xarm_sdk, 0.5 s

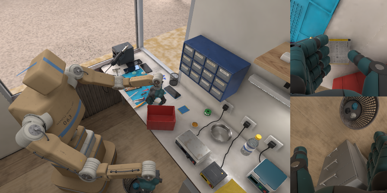R 661 -241 1, 0 0 -100, 0 100 0, 156, tips 0 -96 181, 43 93 184, 14 93 184, -14 93 184, -43 93 184. L 609 409 40, -1 0 -100, 97 -23 -1, 45, tips 0 37 180, 43 -34 184, 14 -34 184, -14 -34 184, -43 -34 184. Camera 715 -584 1213, -13 66 -74, 98 19 -1
right.set_servo_cartesian([661.3, -241.3, 1.0, -179.8, -0.1, -180.0])
right.set_gripper_position(850)
right.move_thumb(0.0, -95.8, 180.6)
right.move_index(42.7, 92.9, 183.7)
right.move_middle(14.2, 92.9, 183.7)
right.move_ring(-14.2, 92.9, 183.7)
right.move_little(-42.7, 92.9, 183.7)
left.set_servo_cartesian([609.3, 409.0, 40.4, -179.6, 0.2, 76.7])
left.set_gripper_position(245)
left.move_thumb(0.0, 37.0, 180.5)
left.move_index(42.7, -33.9, 183.7)
left.move_middle(14.2, -33.9, 183.7)
left.move_ring(-14.2, -33.9, 183.7)
left.move_little(-42.7, -33.9, 183.7)

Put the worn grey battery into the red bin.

right.set_servo_cartesian([661.2, -241.4, 1.1, -179.9, -0.1, -180.0])
left.set_servo_cartesian([609.2, 409.7, 28.6, -179.5, 0.2, 76.6])
left.set_gripper_position(246)
left.move_thumb(0.0, 37.3, 180.6)
left.move_index(42.7, -33.8, 184.0)
left.move_middle(14.2, -33.8, 182.7)
left.move_ring(-14.2, -33.8, 184.0)
left.move_little(-42.7, -33.8, 184.0)
